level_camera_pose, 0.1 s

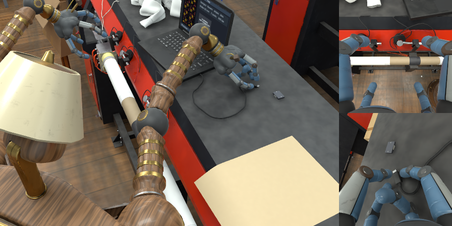R 332 910 1125, 75 62 -22, -59 78 18, 0, tips 0 -25 178, 28 0 179, 0 -26 113, -28 0 179. L -346 885 1393, 66 71 26, 72 -50 -47, 160, tips 0 90 179, 89 0 179, 0 -90 179, -89 0 179. Camera 2295, 0 70 72, 100 -1 0
R583728531575562478441578518000t500500500i500500500m500500500r500500500 L413721598566571526572450453160t500500500i500500500m500500500r500500500

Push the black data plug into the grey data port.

R584729531575562478441579518000r499500500 Lm500499500
